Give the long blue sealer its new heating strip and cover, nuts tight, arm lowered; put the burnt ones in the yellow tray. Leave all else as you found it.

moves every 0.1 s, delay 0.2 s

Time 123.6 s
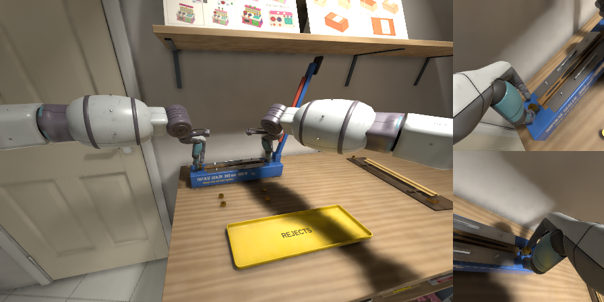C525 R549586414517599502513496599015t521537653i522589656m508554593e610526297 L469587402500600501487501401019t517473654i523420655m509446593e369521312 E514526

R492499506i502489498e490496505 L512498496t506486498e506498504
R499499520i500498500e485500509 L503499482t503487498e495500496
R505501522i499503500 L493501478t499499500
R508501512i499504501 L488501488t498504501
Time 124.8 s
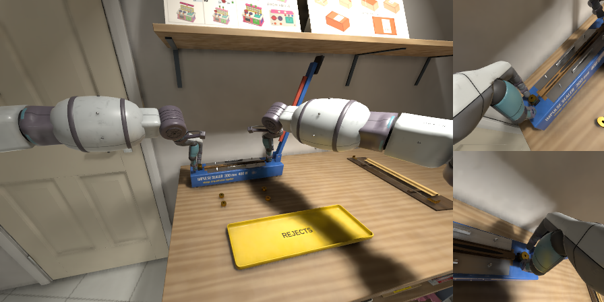C525 R553585417517599502513496599012t520535653i523580655m508554593e610526297 L465586399501600502487502401011t521464653i523419655m509446593e365521309 E514526

R488500497t502498501 L512500503t501494499i500498500
R484502500i501491499 L513502501t504491499
R483501499i502488498 L515500502t506489498i500498500e511501509
R485500498i502486498 L515499503t507486498
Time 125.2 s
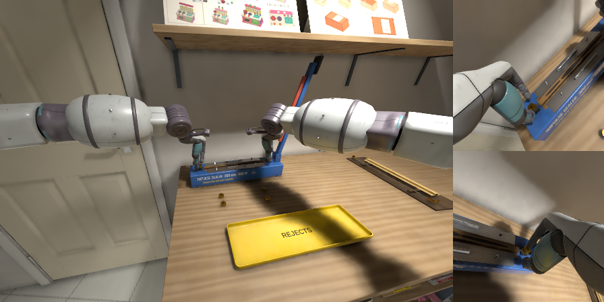C525 R549585414517599502513496599015t521536653i522589656m508554593e610525297 L469587402500600501487501401019t517473654i523421654m509446593e369520312 E514526

R491499506i501488498 L510498496t504485498
R499500519i500496499 L502499482t502488498
R505501522i499503500e487503508 L494501478t499500500
R508501512i499505501e496499502 L489502487t498505501
